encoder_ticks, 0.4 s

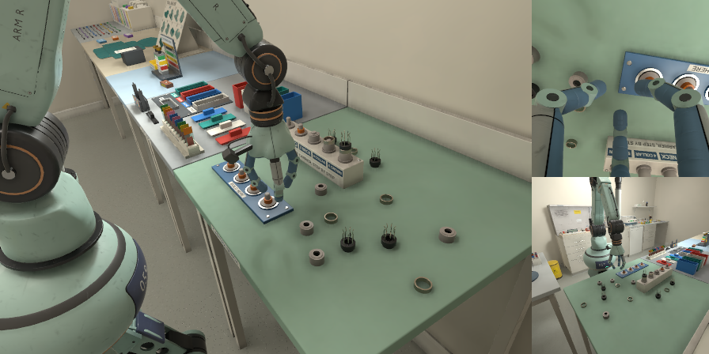R joints -5 14 126 -1 31 -81, 366 34 81, 1 1 -100, 6 100 1, 38, tips 0 -27 147, 23 13 147, -23 13 146. Torso joints 277. Base. Camera 259 -559 497, 13 83 -54, 97 -22 -11
1993,2211,3482,2042,2406,1126,38,0,-27,147,23,13,147,-23,13,146,277,0,0,2048

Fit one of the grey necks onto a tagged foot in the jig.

2143,2265,3432,2073,2405,848,38,0,-27,147,23,13,147,-23,13,146,277,0,0,2048
